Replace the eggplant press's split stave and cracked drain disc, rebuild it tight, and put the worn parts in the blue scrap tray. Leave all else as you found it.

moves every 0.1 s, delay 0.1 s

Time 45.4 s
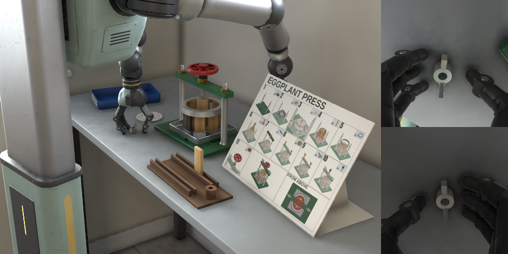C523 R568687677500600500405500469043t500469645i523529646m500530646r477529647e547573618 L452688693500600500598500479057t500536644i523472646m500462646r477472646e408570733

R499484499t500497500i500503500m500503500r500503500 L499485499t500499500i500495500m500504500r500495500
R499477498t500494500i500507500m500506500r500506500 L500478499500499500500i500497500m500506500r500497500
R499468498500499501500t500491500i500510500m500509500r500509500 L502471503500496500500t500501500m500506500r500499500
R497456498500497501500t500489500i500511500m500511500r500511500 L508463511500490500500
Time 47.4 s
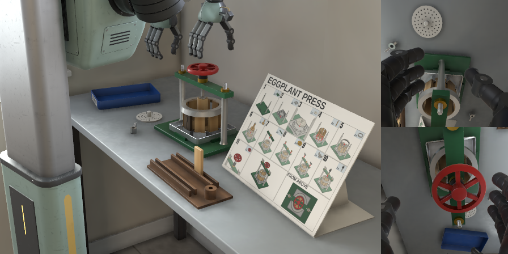C523 R514617686500600500418500443114t500433645i523565647m500565647r477565647e542521618 L478633729500600500581500559050t500535645i523467647m500467646r477467646e409533732

R486514501500499501500
R496514499
R499510498
hold
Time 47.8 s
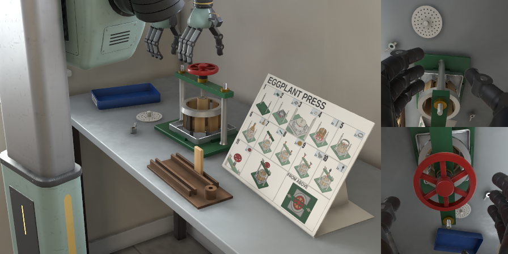C523 R509623687500600500419500442114t500433645i523565647m500565647r477565647e539524623 L478633729500600500581500559050t500535645i523467647m500467646r477467646e409533732

hold
hold
hold
R501508498
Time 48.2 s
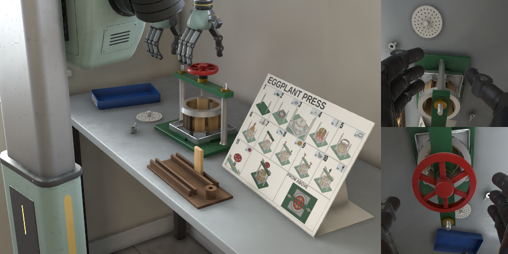C523 R508623687500600500419500442114t500433645i523565647m500565647r477565647e539524623 L478633729500600500581500559050t500535645i523467647m500467646r477467646e409533732

R502517497
R501518497
R501514498t500502500i500499500m500499500
R500510498t500506500i500495500m500495500r500496500
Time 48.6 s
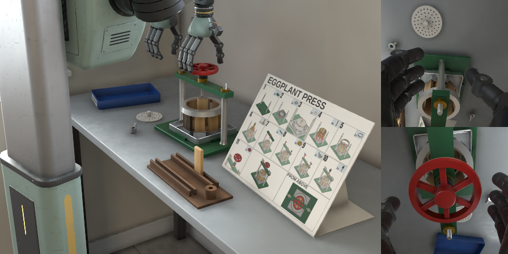C523 R509629687500600500419500442114t500433645i523565647m500565647r477565647e540528624 L478633729500600500581500559050t500535645i523467647m500467646r477467646e409533732

R499506498t500509500i500492500m500492500r500493500
R500503498t500510500i500490500m500490500r500490500
Rt500508500i500489500m500489500r500490500
Rt500506500i500489500m500501500r500490500
